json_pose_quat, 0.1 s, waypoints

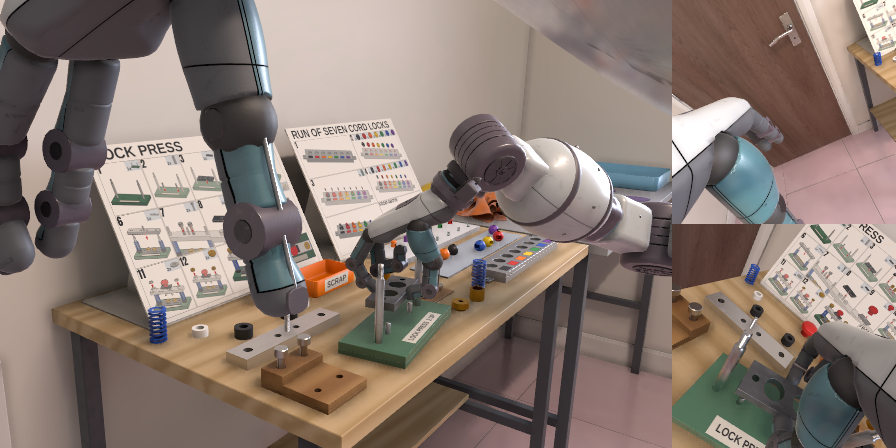R 723 -184 60, 1 0 -100, 100 8 1, 23, tips 24 28 133, 25 87 135, 9 56 79. L 598 428 306, 0 0 -100, -100 0 0, 119, tips 22 14 152, 30 -130 154, 6 -130 154. Base. Camera 396 625 387, 45 -86 -24, -88 -47 2
{"right": {"position": [0.723, -0.184, 0.060], "rotation": [0.005, 0.679, 0.734, 0.003], "gripper": 0.023, "thumb": [0.024, 0.028, 0.133], "index": [0.025, 0.087, 0.135], "middle": [0.009, 0.056, 0.079]}, "left": {"position": [0.598, 0.428, 0.306], "rotation": [0.001, 0.707, -0.707, 0.000], "gripper": 0.119, "thumb": [0.022, 0.014, 0.152], "index": [0.030, -0.130, 0.154], "middle": [0.006, -0.130, 0.154]}, "base": [0.000, 0.000, 0.000]}

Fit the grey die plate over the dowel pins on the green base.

{"right": {"position": [0.712, -0.187, 0.046], "rotation": [0.002, 0.697, 0.717, 0.000], "gripper": 0.007, "thumb": [0.025, 0.039, 0.130], "index": [0.027, 0.076, 0.131]}, "left": {"rotation": [0.000, 0.707, -0.707, 0.000]}, "base": [0.000, 0.000, 0.001]}
